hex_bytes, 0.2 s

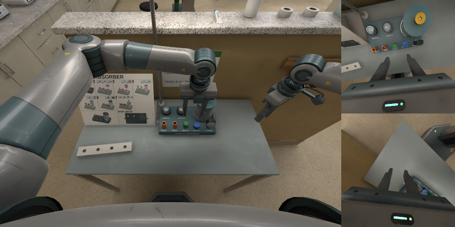R 409 540 359, 0 100 0, -87 0 -50, 41. L 98 529 371, 0 100 1, 100 0 -2, 62. Base. Head 0 55. Camera 750, 0 82 57, 100 0 0

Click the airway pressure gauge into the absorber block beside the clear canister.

800800800800800800AE371D5D285C800800800849800800800800800
